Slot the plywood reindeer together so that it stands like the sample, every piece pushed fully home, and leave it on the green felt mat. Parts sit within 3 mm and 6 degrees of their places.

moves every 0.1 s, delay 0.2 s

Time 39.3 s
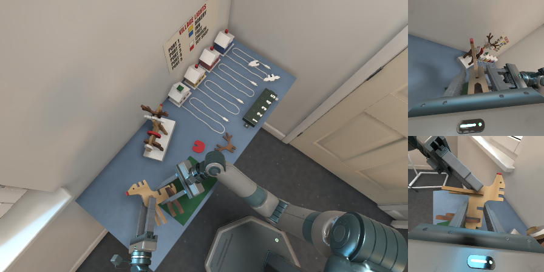C573 R455743262423552463453492588047e571743245 L446736257501527596556420521062e502739133

R500499502508493497500 L503490454499500501500
R499500504511490495500 L499490455497501502500
R499501506514488494500 L496491461496501502500
R498502507515487494500 L493492469495501502500
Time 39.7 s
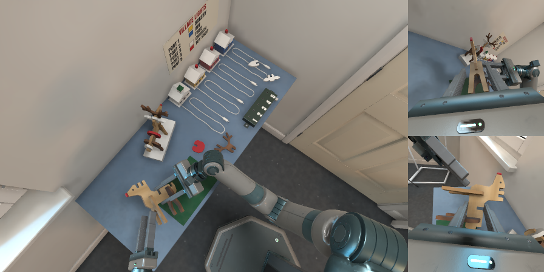C573 R455743262426556463448488585047e570743248 L448734244501528596557421522062e505741124

R498502507516487493500 L493494478496501502500
R499503507515486493500
R500505508515486491500 L499497495
R500506508515485491500
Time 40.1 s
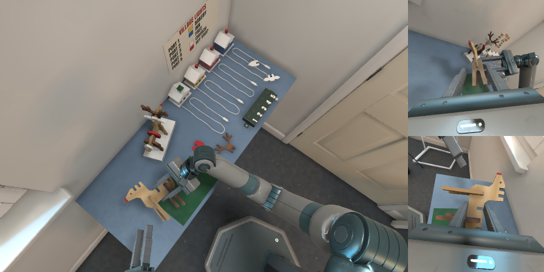C573 R454744265437568464435478573047e566740259 L445732234501533594559424526062e502740114

R499506509515486493500
R498507510516487496500
R497507510517488500500
R496507509518489504500
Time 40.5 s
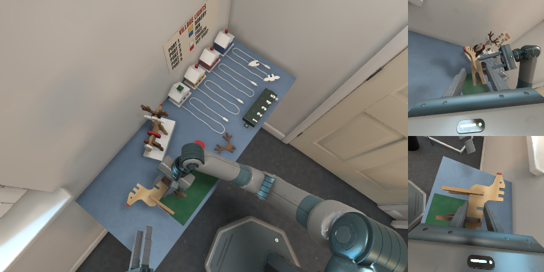C573 R453746268450580467422473556047e559735270 L445731233501533594559424526062e501739113

R495506509519490507500
R495506509519491508500
R498508507517493511500
R503510503514495514500
